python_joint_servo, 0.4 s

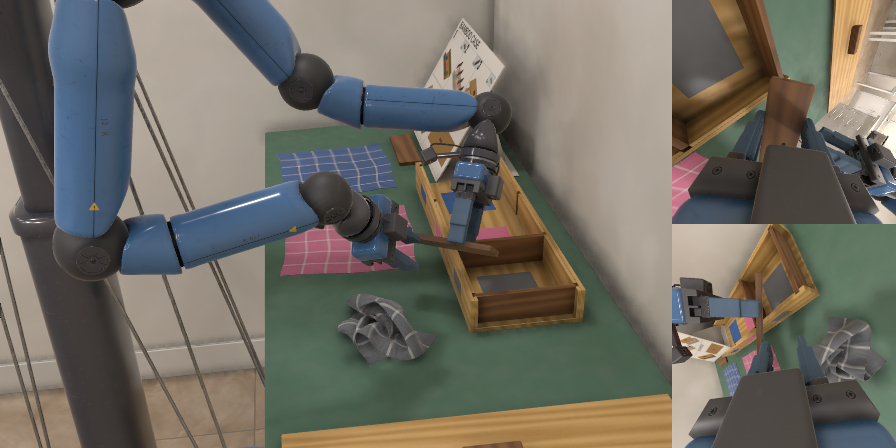R joints -13 -21 117 21 -56 31, 427 -68 159, 57 43 -70, -20 -76 -62, 36. L joints -11 30 55 38 -98 -18, 525 -8 136, -32 -55 -77, -39 -66 64, 53. Torso joints 805. Base. Camera 280 -1188 825, 3 88 -47, 100 -7 -7
right.servo_j([-0.227, -0.363, 2.048, 0.364, -0.971, 0.549])
right.gripper.move(0.036)
left.servo_j([-0.192, 0.522, 0.962, 0.658, -1.713, -0.322])
left.gripper.move(0.053)
torso.move(0.805)
base.move(0.000, 0.000, 0.000)

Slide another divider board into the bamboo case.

right.servo_j([-0.454, -0.367, 2.008, 0.089, -0.721, 1.094])
left.servo_j([-0.190, 0.532, 0.941, 0.661, -1.706, -0.320])
left.gripper.move(0.043)
